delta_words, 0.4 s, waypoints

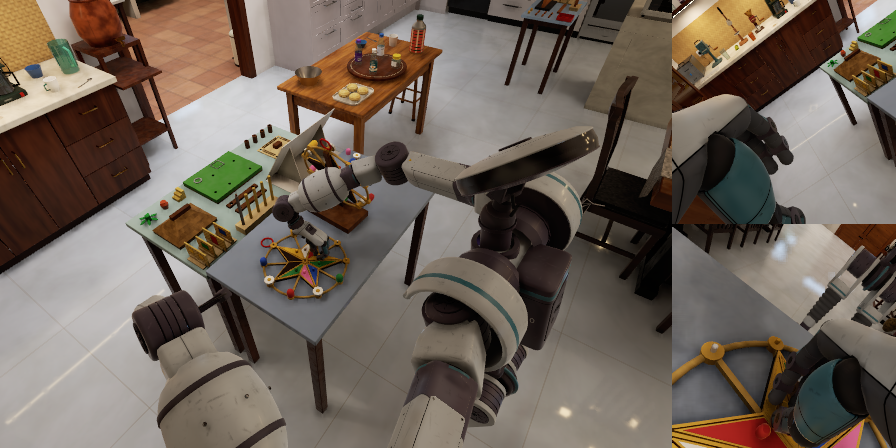R -95 1249 1061, 2 100 -1, 88 -2 -47, 0, tips 22 48 153, 34 69 155, 9 68 153. L -346 751 409, -3 100 2, 79 4 -62, 50, tips 21 -23 153, 34 -93 155, 9 -93 155. Base. Camera 2085, -1 71 70, 100 2 0

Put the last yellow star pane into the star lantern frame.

R left 2 up 12 tipleft 2 close 1t501506499i499495499m500498499 L away 1 open 1t500500500i500500500m500500500 B500500500
